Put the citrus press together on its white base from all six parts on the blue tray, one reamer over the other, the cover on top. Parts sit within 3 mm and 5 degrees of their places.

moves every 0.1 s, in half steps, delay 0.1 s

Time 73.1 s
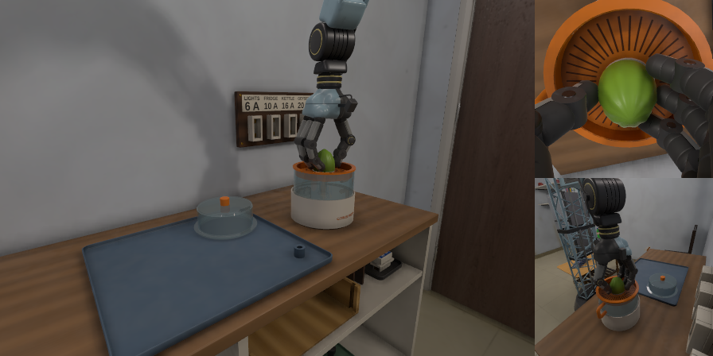C515 R538536429499600500405499468050t500466675i530528677m500539679r470525677e558374362

hold
hold
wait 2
Rt500507499i500498499m500490498
Rt500501500i500499500m500498500
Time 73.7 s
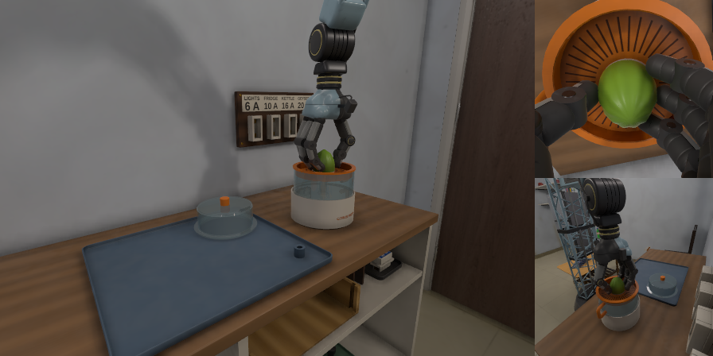C515 R538536428499600500405499468050t500465675i530528677m500539679r470525677e558374362

Rt500499500i500501500m500501500r500501500
hold
Rt500499500i500502500m500501500r500502500
Rm500501500r500502500
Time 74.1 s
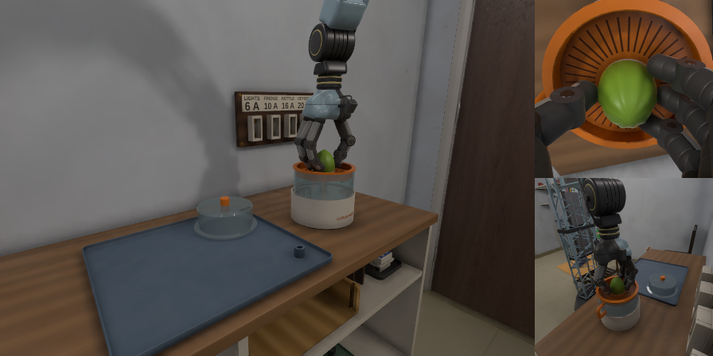C515 R538536428499600500405499468054t500464676i530529677m500541679r470526677e558374362

Rt500496500i500504500m500504500r500505500
Rt500491500i500511501m500508500r500512501
Rt500492500m500505499r500513501
Rt500495500i500508500m500502499
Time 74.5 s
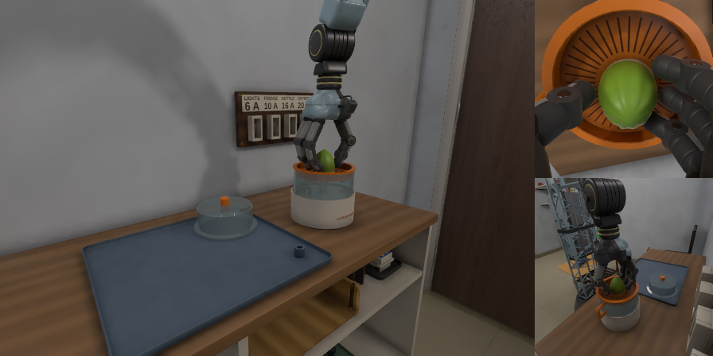C515 R538536428499600500405499468065t500458676i530537678m500547679r470536677e558374362

Ri500504500m500498499
Rm500497500r500503500
R500490500t500497500i500504500m500501500r500505500
R500470500t500496500i500505500r500505500
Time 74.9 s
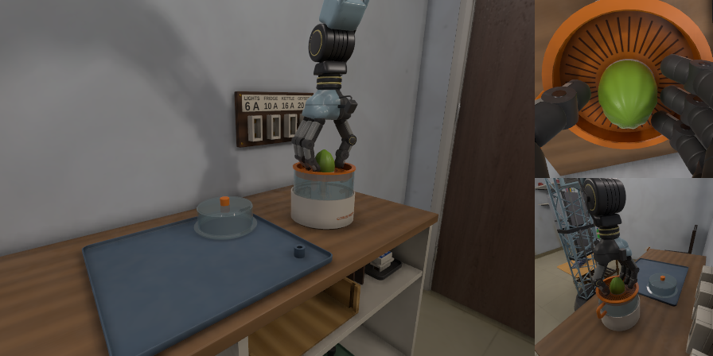C515 R538536428499600500405499468065t500456676i530541678m500545678r470541678e558374362

R500444500t500503500i500497500m500497500r500497500
R500420500t500508500i500492500m500493500r500491500
R495412499t500511500i500488500m500489500r500488500
R484424496500502500500t500512500i500488500m500488500r500489500
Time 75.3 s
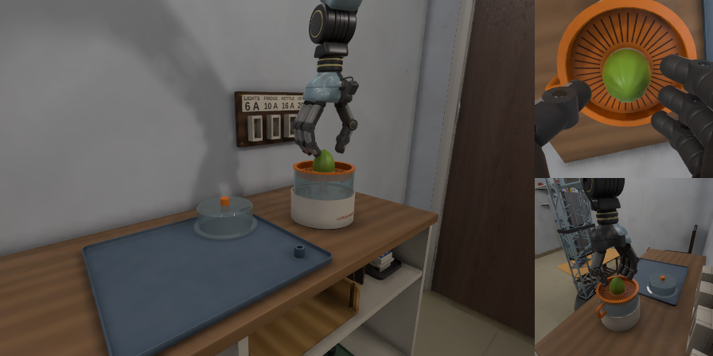C515 R537520428499600500405499468053t500462676i530535678m500538678r470535678e559361360

R459450489t500505500i500495500m500488500r500496500
R427480482t500505500i500495500m500495500r500496500
R401508476t500500501i500501500m500500499r500501500
R391526470499502498500t500504500i500498500m500500499r500498500
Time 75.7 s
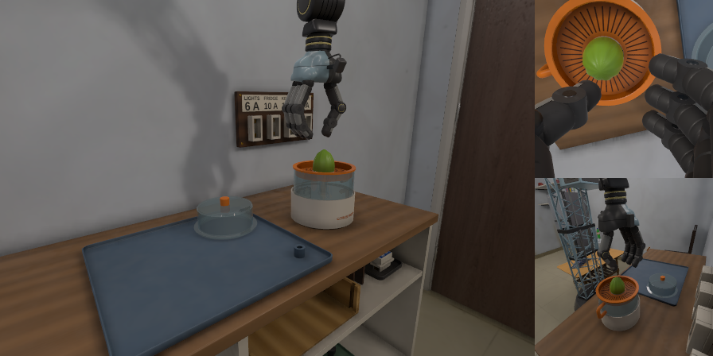C515 R522517424499600500405499469041t500467676i530530678m500531678r470531678e551355359

R391538470t500501500i500499500m500499500r500500501
R392544472500502500500t500502499i500499500m500500501
R395548473500502500500t500506498i500497499m500498500r500497499
R397554473t500501500i500499500m500499500r500498500
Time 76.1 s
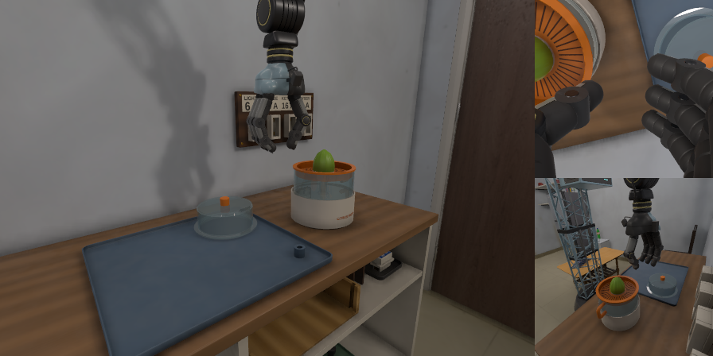C515 R503525419500600500404500471038t500469675i530529678m500531678r470530678e534360361

R399556472t500501500
R401562471500502500500t500498501i500501501m500499501
R410562475m500499500
R424562479
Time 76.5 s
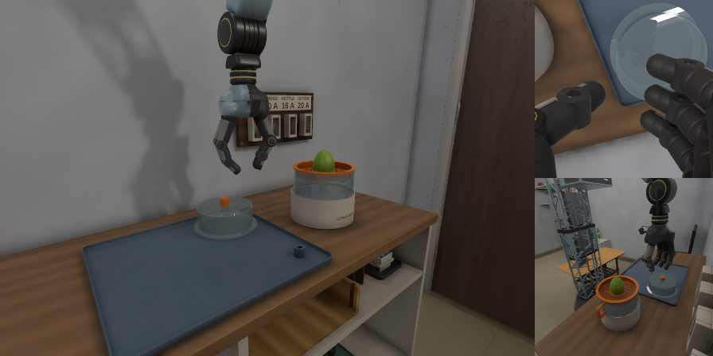C515 R481538414500600500404500472036t500470676i530529678m500529678r470529678e517371362

R444556486m500499500
R465544490
R483532494
hold
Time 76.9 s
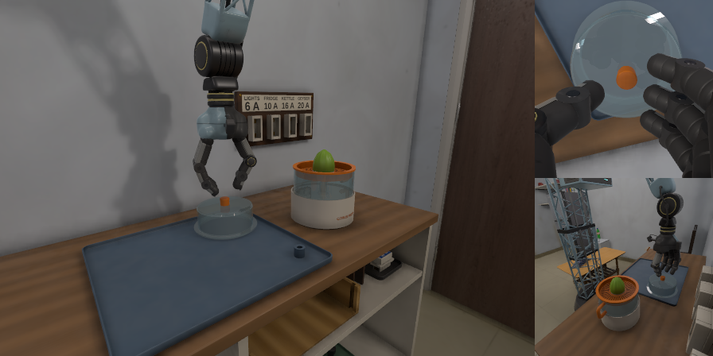C515 R474546412500600500404500472036t500469676i530529678m500529678r470529678e510380361

hold
R500498500
hold
R500502500
R501514502
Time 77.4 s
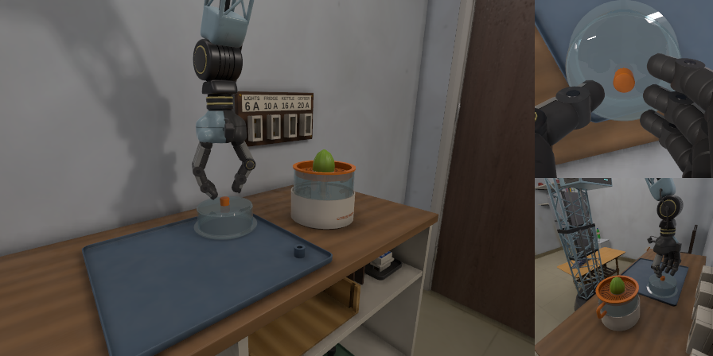C515 R474547412500600500404500472036t500469676i530529678m500529678r470529678e510380361

R501528502
R501536502
R498530501
R500518500
